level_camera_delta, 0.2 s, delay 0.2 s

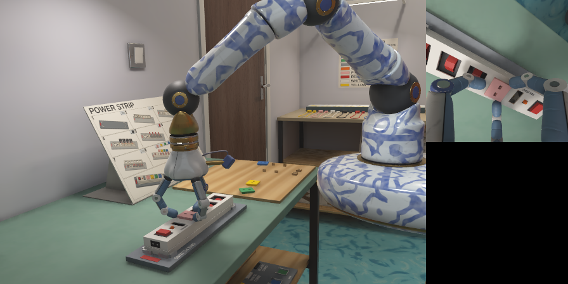R -63 304 762, 1 100 0, -48 0 -88, 45, tips 0 -29 132, 27 15 133, -28 15 133. Base. Camera 348, -1 19 98, 100 4 0

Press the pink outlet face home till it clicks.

R498493498500500501482t500505500i490495500m510494500 B500500500
